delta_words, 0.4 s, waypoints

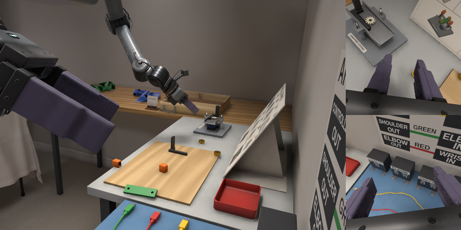R -72 85 266, 83 55 8, 15 -9 -98, 94. L 97 300 1131, 72 67 18, 23 0 -97, 38. Base. Camera 1263, 1 28 96, 100 -3 0

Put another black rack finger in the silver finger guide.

R right 0 L left 64 down 14 near 74 cw 26 tipleft 2 B500500500
